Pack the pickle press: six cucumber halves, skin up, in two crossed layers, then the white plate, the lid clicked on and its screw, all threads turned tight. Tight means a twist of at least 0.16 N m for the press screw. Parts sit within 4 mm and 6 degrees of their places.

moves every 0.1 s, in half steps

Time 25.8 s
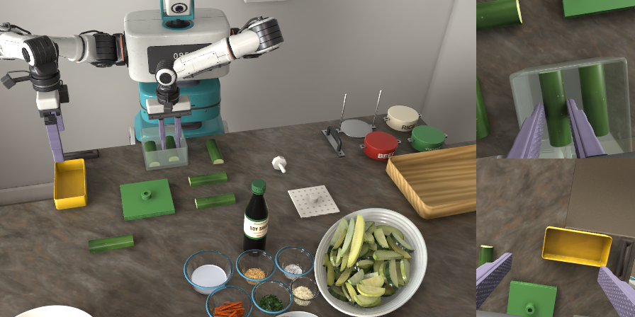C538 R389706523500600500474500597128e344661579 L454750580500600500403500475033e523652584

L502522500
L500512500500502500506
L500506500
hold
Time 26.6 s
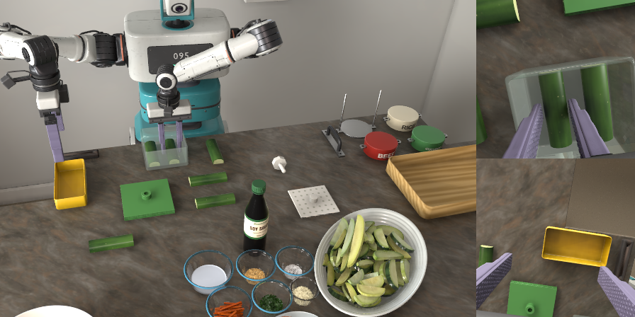C538 R389706523500600500474500597128e344661579 L454752580500600500403500475039e522653583

L500474500
L494456498500500500461
L472468493
L452494489500498500500
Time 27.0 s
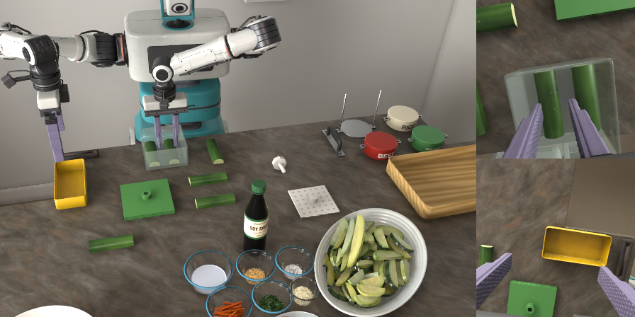C538 R389706523500600500474500597128e344661579 L450746579500600500403500475029e521652584

L462508491
L486510496
L500512500
L502514500
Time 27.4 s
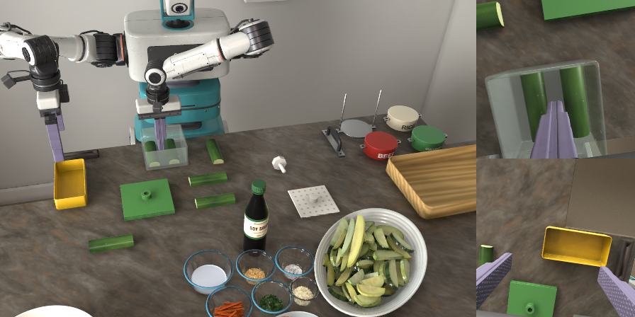C538 R389706523500600500474500597128e344661579 L447748578500600500403500475000e517653583

L500520500
L500522500
L504516502
L508506502
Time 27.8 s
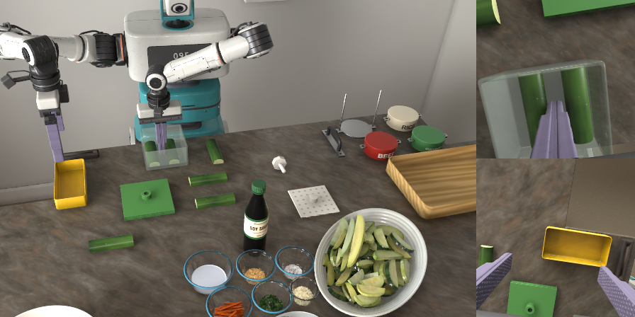C538 R389706523500600500474500597128e344661579 L447752579500600500403500475000e516655582

L514500504e510490506
L518498506
L518496506
L514496502
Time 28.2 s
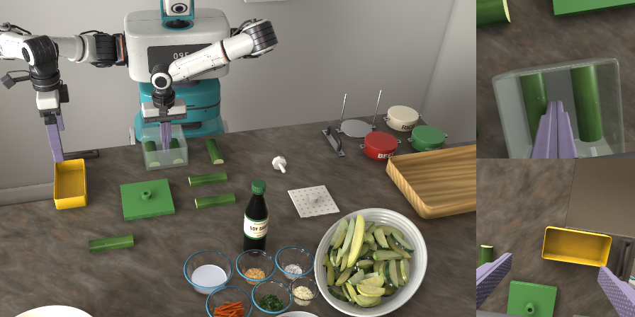C538 R389706523500600500474500597128e344661579 L450752579500600500403500475000e519653583

L508498502
hold
hold
hold
L498480500
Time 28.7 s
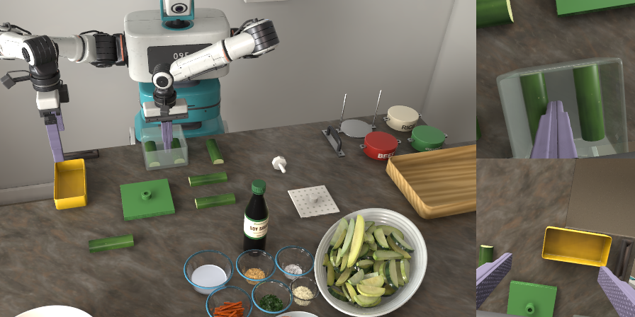C538 R389706523500600500474500597128e344661579 L451751580500600500403500475000e520653583

L498456498
L502434498
L510422502500500500540
L538424507500500500540
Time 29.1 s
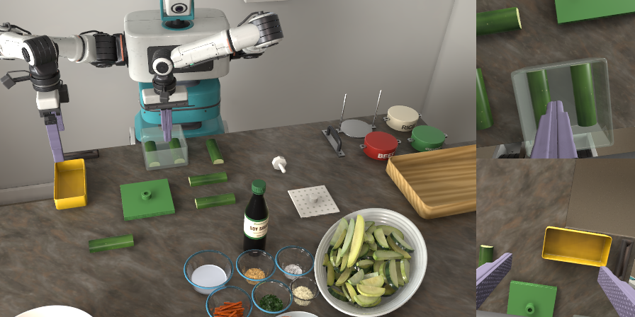C538 R389706523500600500474500597128e344661579 L452738579500600500403500475000e524648587

L566438511500500500540e571470535
L588474512500500500540e585486534
L598512514500500498540e589508530
L594542514502500498540e582522525
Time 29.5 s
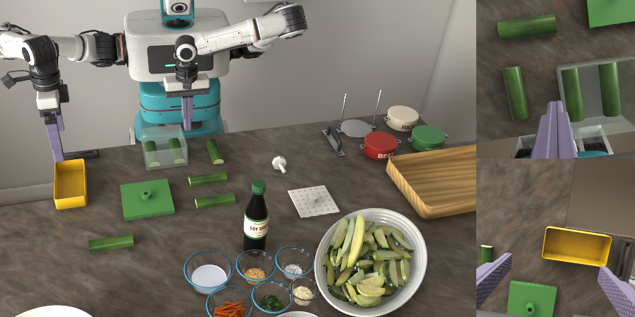C538 R389706523500600500474500597128e344661579 L470731582499600499403499475000e543646594

L584558512502500498540e572528521
L568560509500500498540e552530513
L552556507e538526509
L534544505e524520504
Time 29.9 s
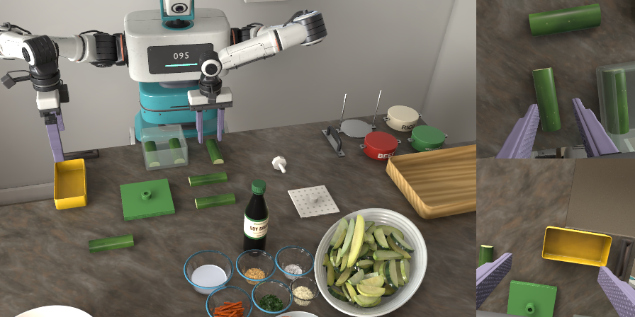C538 R389706523500600500474500597128e344661579 L486744584500600500403500475050e556652597

L518530504e512514500
L508514502e502506498
Le502500500
hold
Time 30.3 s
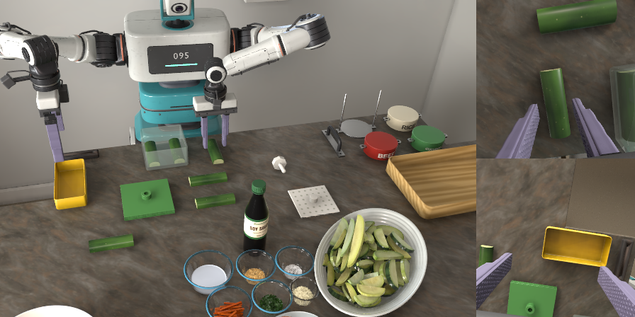C538 R389706523500600500474500597128e344661579 L489748584500600500403500475050e558654597

hold
L500514498500500500496
L500528498
L500528500
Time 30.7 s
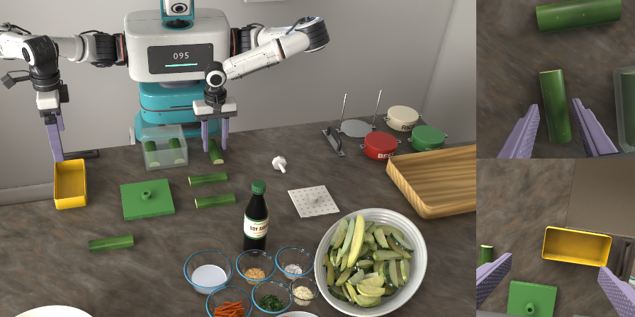C538 R389706523500600500474500597128e344661579 L489751584500600500403500475049e557656596

L498518500500500500482
L500508500
L500500500
L498482500
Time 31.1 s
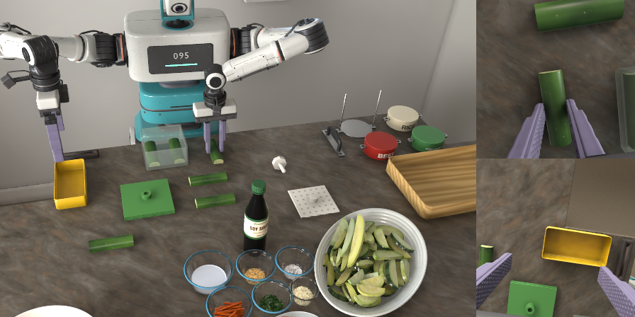C538 R389706523500600500474500597128e344661579 L489753584500600500403500475033e557657595

L492458498
L476434496e486466510
L456422493e468458505
L432424489e446460491
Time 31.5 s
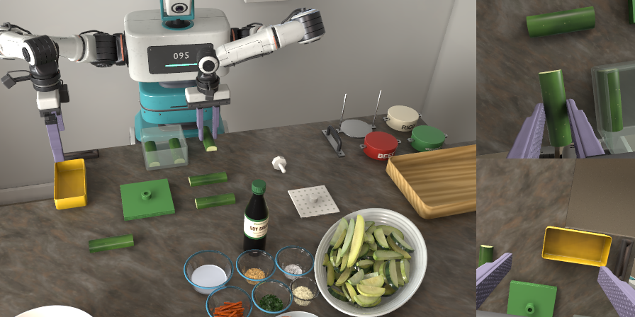C538 R389706523500600500474500597128e344661579 L481738583500600500403500475033e553650597

L414432488e428466479
L402448486e411474472
L396466484e403484472
L404492486e412496474
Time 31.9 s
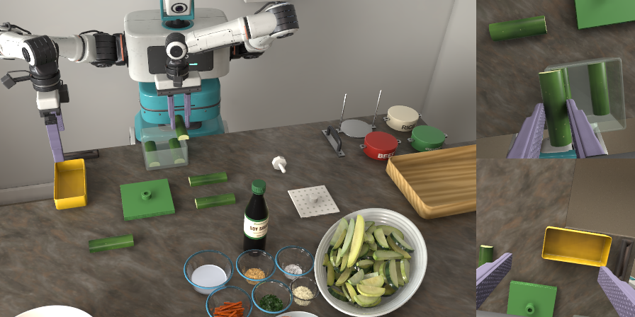C538 R389706523500600500474500597128e344661579 L462728581501600500403501475033e534644591

L422512487500500502500e426506477
L448520491
L470518495
L486512496
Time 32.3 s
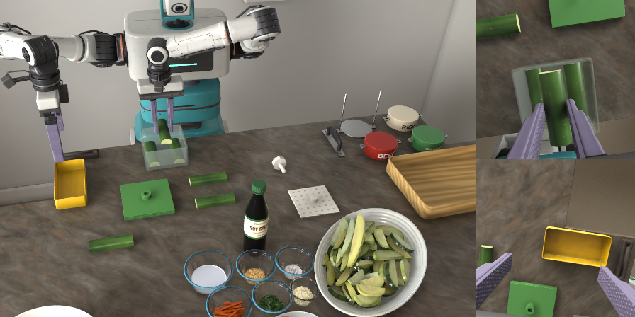C538 R389706523500600500474500597128e344661579 L449731579501600500403501475033e521646588

L496504498
hold
hold
L500518500
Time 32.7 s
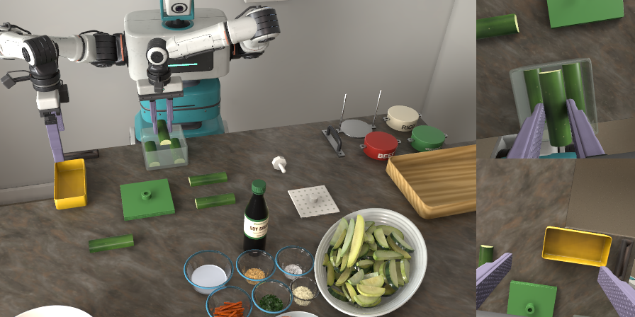C538 R389706523500600500474500597128e344661579 L449732579500600500403500475033e521646588

L500540500
L500558500
L500564500
L500552500
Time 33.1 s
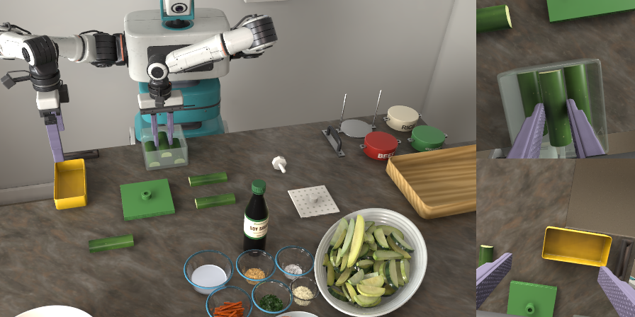C538 R389706523500600500474500597128e344661579 L448745579500600500403500475033e519651584

L500534498e492508494
L500520500
L500510500500500500506
hold
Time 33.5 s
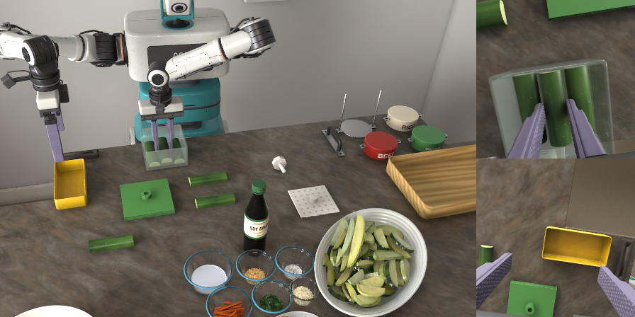C538 R389706523500600500474500597128e344661579 L448749579500600500403500475033e518652583

hold
L500500500
hold
hold
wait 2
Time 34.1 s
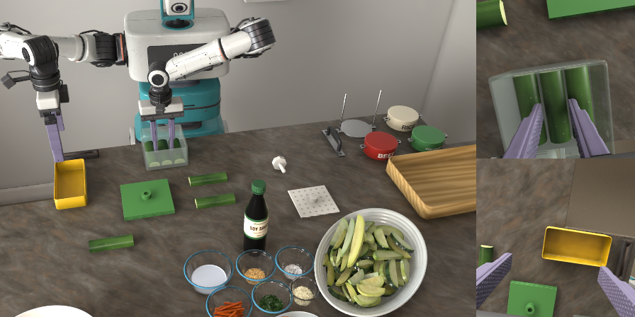C538 R389706523500600500474500597128e344661579 L448749579500600500403500475039e518653583

L500476500
L504452496500498500500
L518440478500482500500
L535438457500464500512
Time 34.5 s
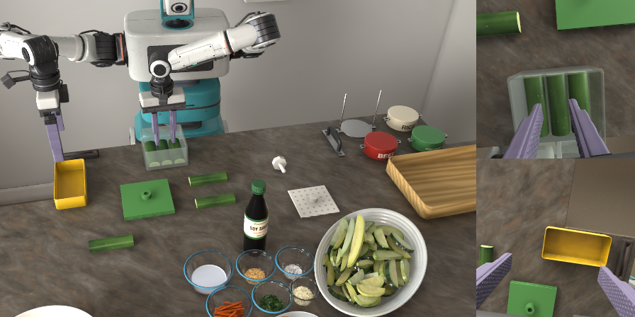C538 R389706523500600500474500597128e344661579 L451739575500600500406500465039e521649585

L555450433500446500500
L569468417500434500500e544488517
L576486409500430500500e536494513
L576496409500430500500e530502505
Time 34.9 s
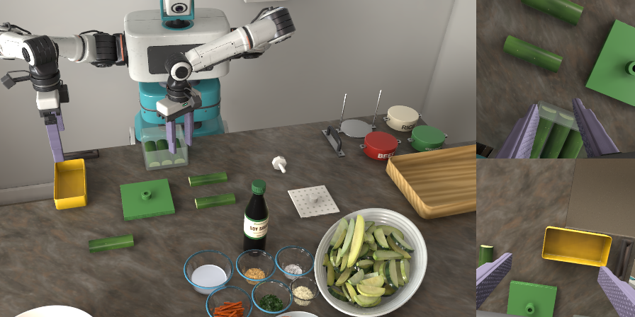C538 R389706523500600500474500597128e344661579 L464733559499600500430500429051e531647589

L576506409500430498500e522510500
L576516409500430498500e516518494
L574528411500430498500e510524488
L570536415498432498500e504528484
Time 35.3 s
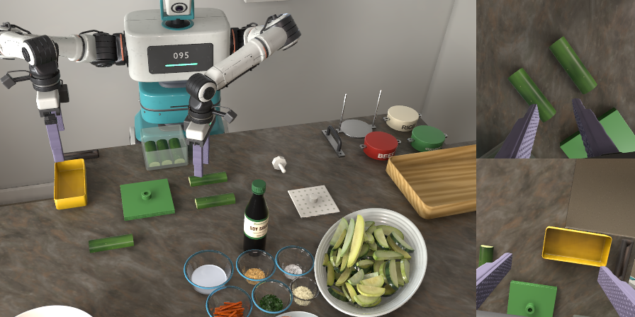C538 R389706523500600500474500597128e344661579 L483737536500600501484501401051e535651587

L559546429498438500500e500532482
L543550447498444500500
L525544468498458498500
L512532482498472498500
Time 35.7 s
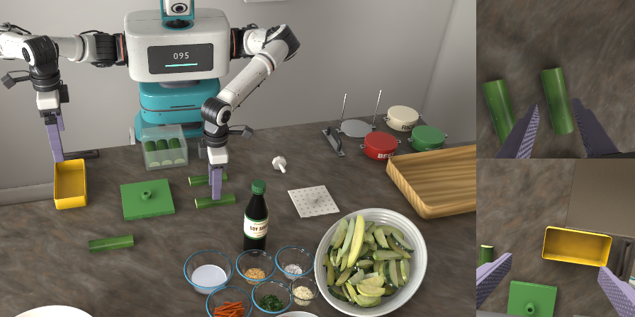C538 R389706523500600500474500597128e344661579 L491747526500600501522501402051e534658584

L504518494498486500500
hold
L500500500
hold
L500502500500500500495
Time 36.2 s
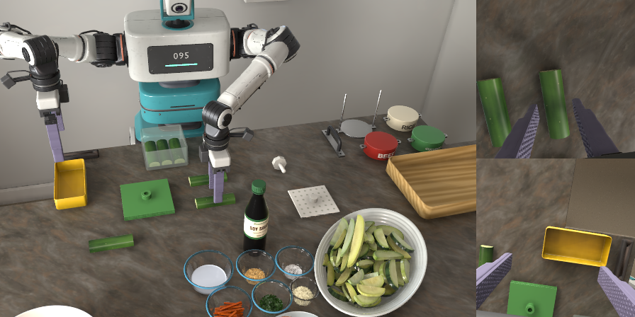C538 R389706523500600500474500597128e344661579 L491748525500600500526500403051e534658583

L498516500
L498530502
L498528502
L500518500500500500485
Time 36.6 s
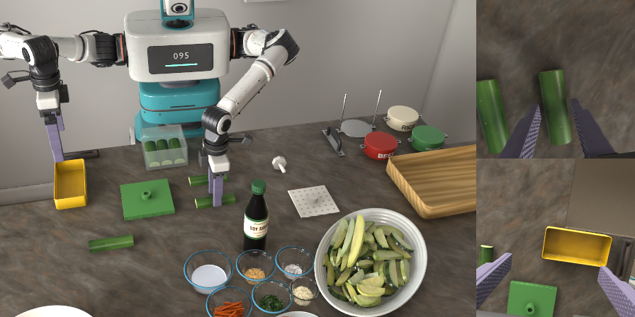C538 R389706523500600500474500597128e344661579 L491753526500600500526500403046e534661582

L500510500
L500502500
L498482502
L494456506
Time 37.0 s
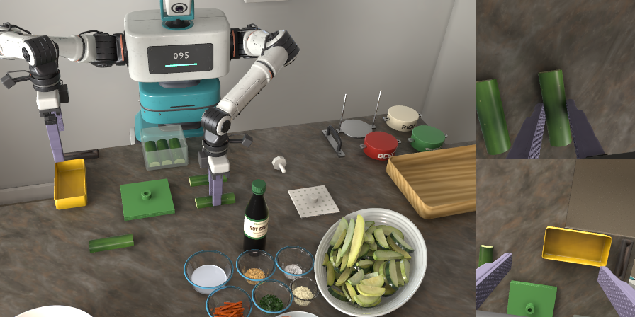C538 R389706523500600500474500597128e344661579 L491752526500600500526500403033e534660582

L482432524
L467424545e495442528
L447432565
L435444583
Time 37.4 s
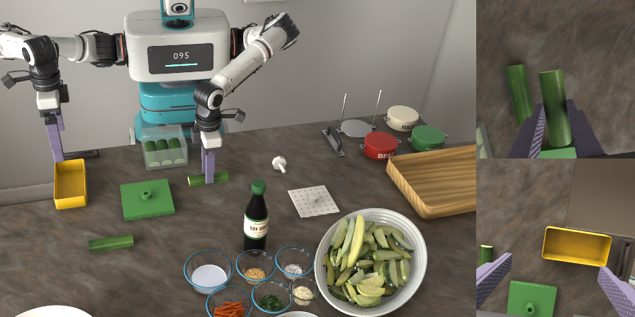C538 R389706523500600500474500597128e344661579 L484737535500600500526500403033e533649588

L430458591
L428470595
L426482597e468458527
L426488597
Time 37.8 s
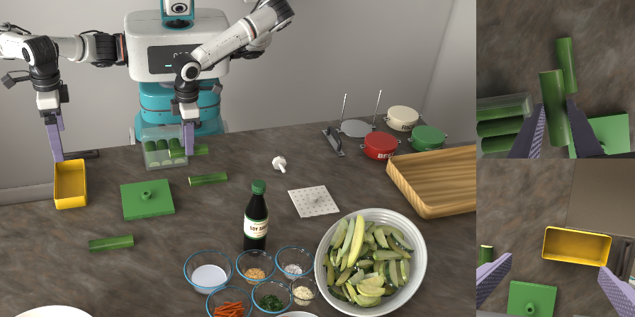C538 R389706523500600500474500597128e344661579 L468730556500600499526499403033e529638595

L424496597
L426502595
L436508585
L447512571e454484513
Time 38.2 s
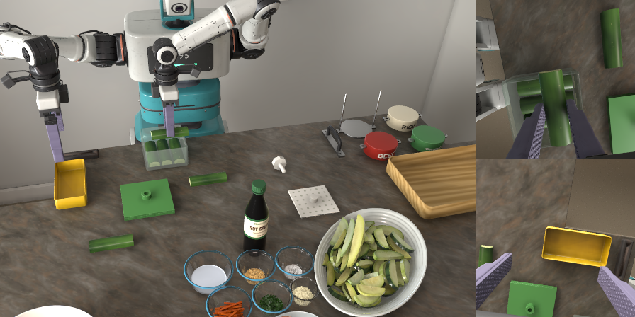C538 R389706523500600500474500597128e344661579 L453730577500600499526499403033e518633599

L461512551
L475510530
L488504514
hold
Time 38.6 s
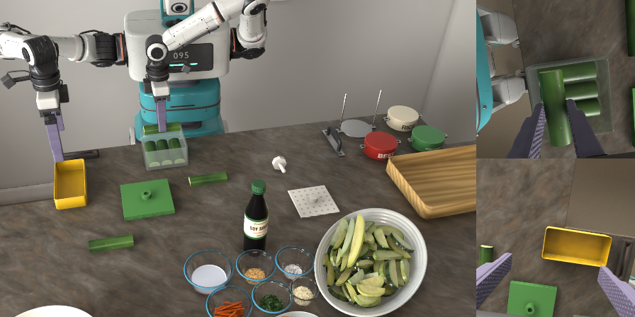C538 R389706523500600500474500597128e344661579 L447732585500600500526500403033e512631600

hold
hold
L500516498
L500536498
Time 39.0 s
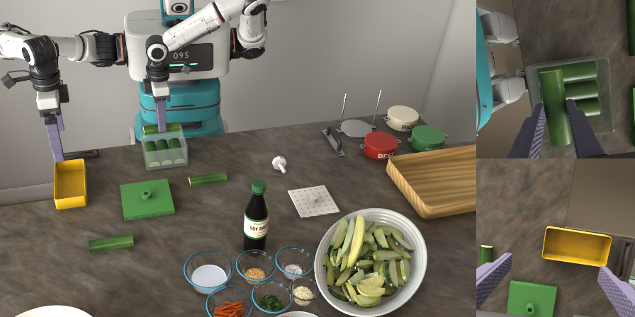C538 R389706523500600500474500597128e344661579 L447733585500600500526500403033e512632600

L500550500
L500554500
L502546500500502500500
L502530500
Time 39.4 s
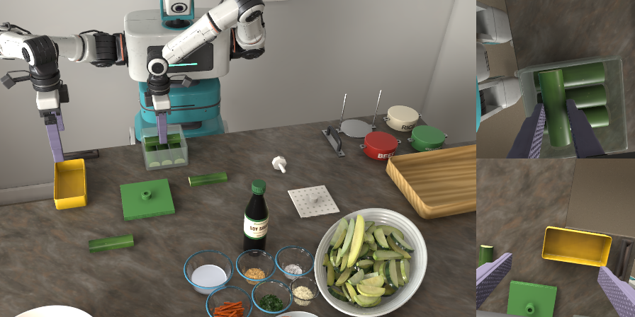C538 R389706523500600500474500597128e344661579 L447745585500600500525500403033e508635596

L500516500
L500510500500500500506
hold
hold
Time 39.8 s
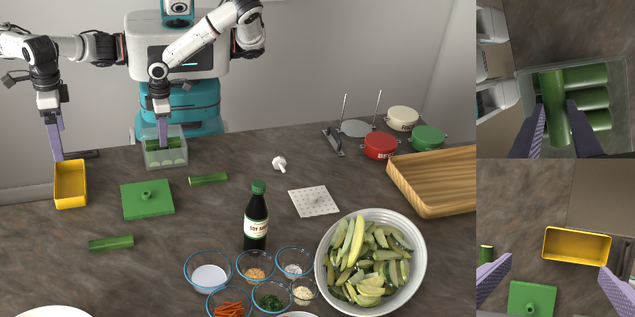C538 R389706523500600500474500597128e344661579 L447747585500600500525500403033e508636596

hold
hold
hold
L500496500
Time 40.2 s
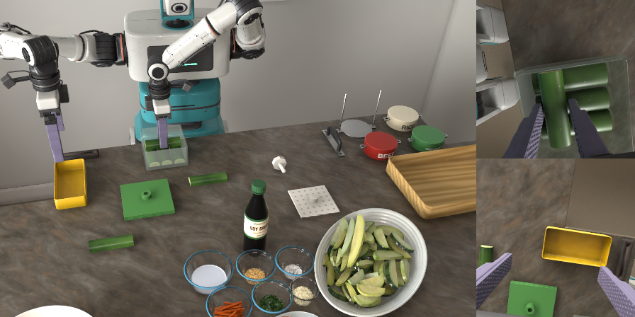C538 R389706523500600500474500597128e344661579 L447747585500600500525500403039e507636596

L500474500
L500456494500500500461
L507468470e516494506
L515494450e512508492
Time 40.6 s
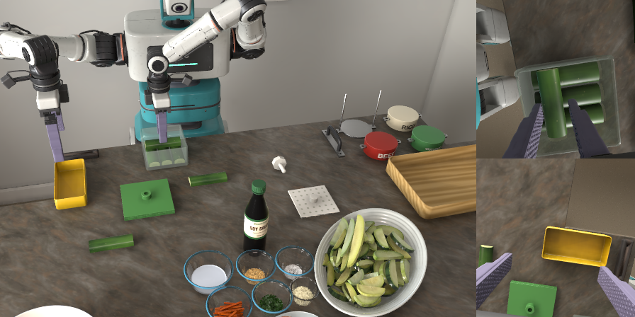C538 R389706523500600500474500597128e344661579 L448741582500600500525500403031e510635597

L511508462e508514488
L504510486e500508492
L500510500e496504496
L498514502
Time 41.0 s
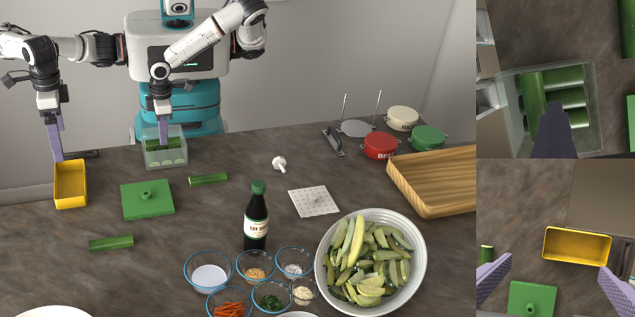C538 R389706523500600500474500597128e344661579 L449743577500600501525501403000e511637595

L500522500
L500524500
L500516504
L498504508
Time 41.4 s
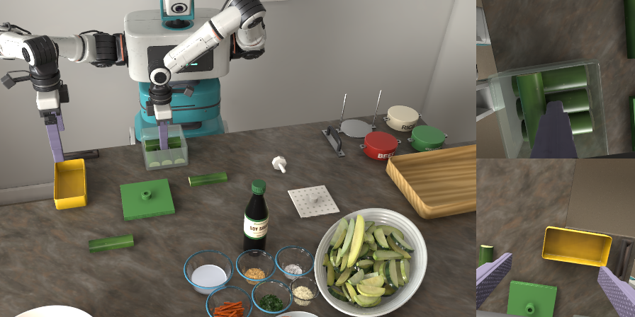C538 R389706523500600500474500597128e344661579 L449747578500600501525501403000e510638594

L496498512
L494498516
L496498516
L496498514
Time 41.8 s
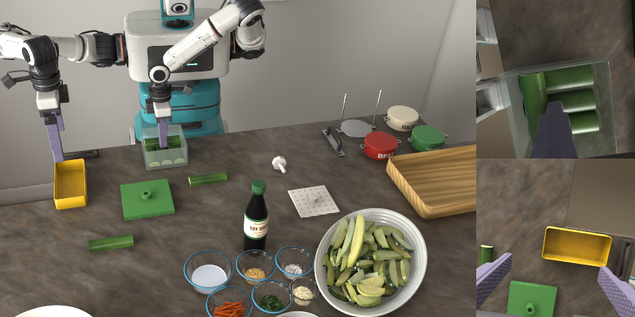C538 R389706523500600500474500597128e344661579 L448747581500600500525500403000e509637595

hold
hold
L500500500
hold
R502502498500500500460 L500496500
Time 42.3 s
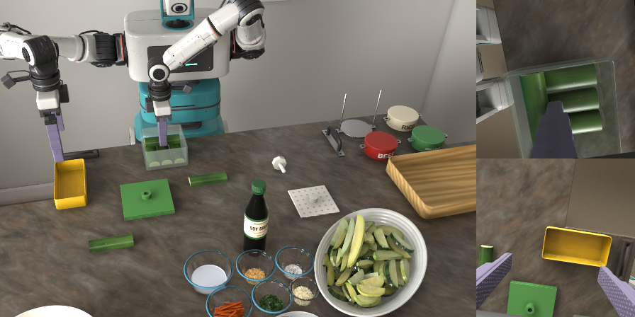C538 R389706523500600500474500597128e344661579 L448747582500600500525500403000e508637595

R512514486500500500460 L500476498
R525528472500500500460 L506454496
R541540457 L532448485
R553550445500500500460 L562454477500500500540
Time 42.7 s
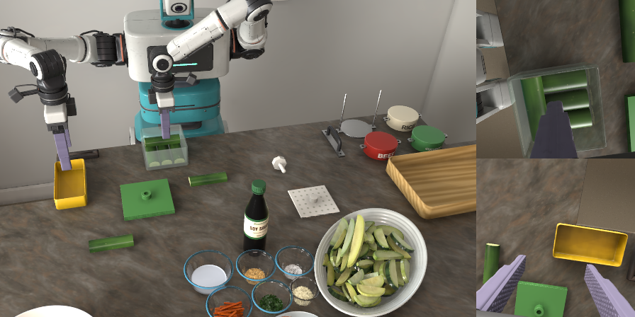C538 R396713515500600500474500597088e349662574 L452737580500600500525500403000e514634597

R561558435500500500462 L591468468500500500540
R567562429 L611478462500500498540e594496522
R567566427 L617482460500500498540e594504526
R565568429 L617484460500500498536e595510528
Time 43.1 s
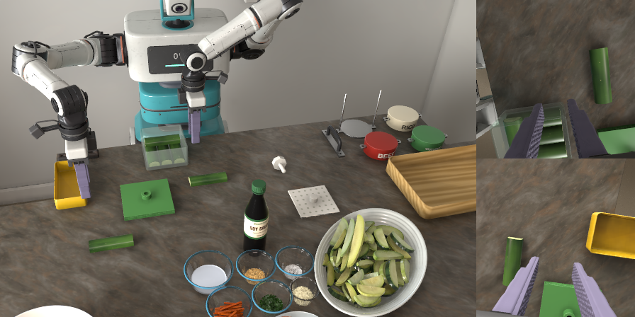C538 R410727500500600501474499597050e365666562 L477732571500600500525500403047e535634602

R565572431 L617486460e589516530
R563574433 L617486458e581520533
R553568443496502500500 L617486458e575522533
R541558453 L617486460e567524533
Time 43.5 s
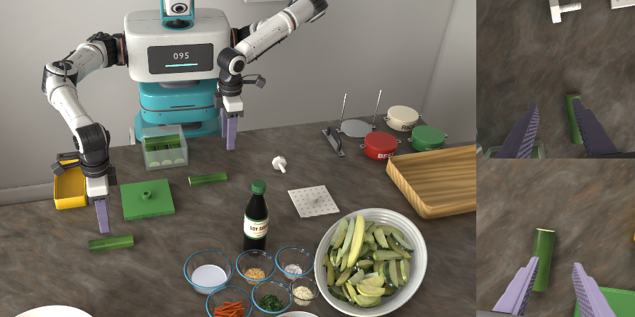C538 R422743486500600501475499597050e386675553 L503729561499600500525500403051e555639608

R527542467 L617488458e568540527
R518528480 L617488458e562546523
R508514488 L617488458e556550519
L617488458e546546515
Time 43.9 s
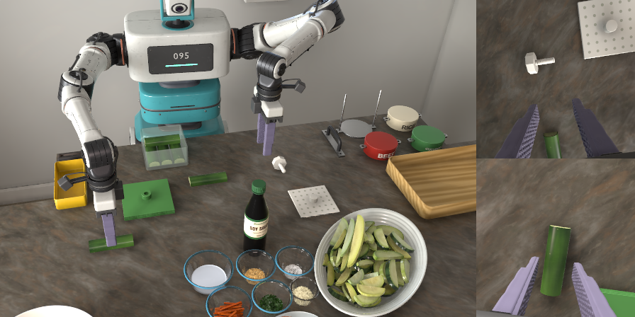C538 R425748482500600500475500597050e396681552 L526726553499600500525500403051e569649614

L617488458e530532513
L615488460e518520508
L601490464
L583492468e512526494
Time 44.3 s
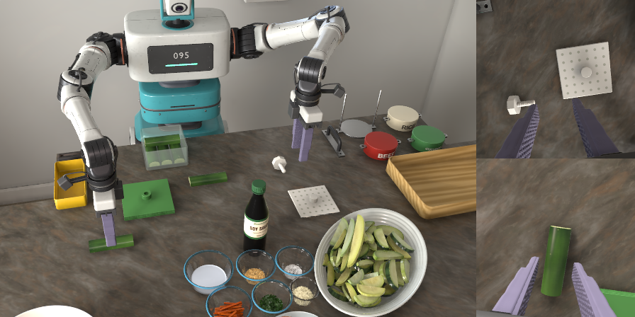C538 R425748482500600500475500597050e396680552 L553724544500600501525501403051e574655615

L560496477
L540498485
L518498492
hold
